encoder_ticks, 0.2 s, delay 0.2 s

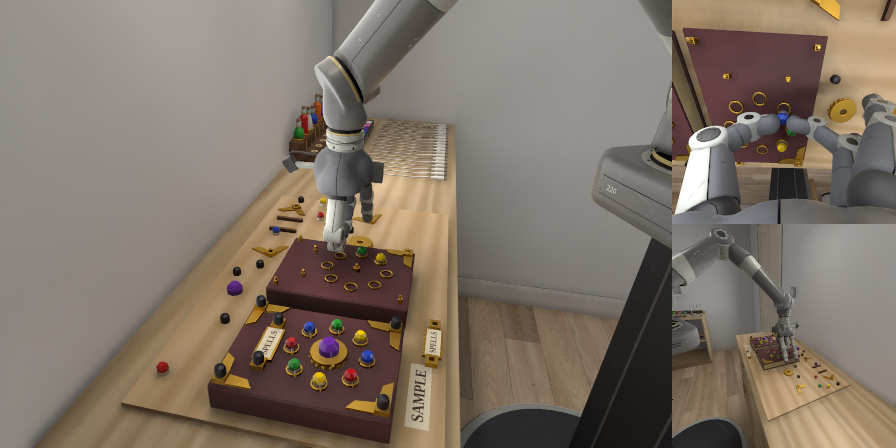R joints -15 51 -52 111 41 56 32, 514 -226 84, 0 0 -100, -45 -89 0, 7, tips 0 -18 159, 30 107 170, 0 13 161, -30 107 170. Torso joints 798. Base. Camera 707 467 502, -22 -85 -47, -97 24 3
1879,2631,1451,3312,2520,2683,2417,7,0,-18,159,30,107,170,0,13,161,-30,107,170,798,0,0,2048

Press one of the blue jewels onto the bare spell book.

1886,2637,1457,3311,2528,2677,2412,0,0,-2,150,30,103,172,0,-10,146,-30,104,171,798,0,0,2048
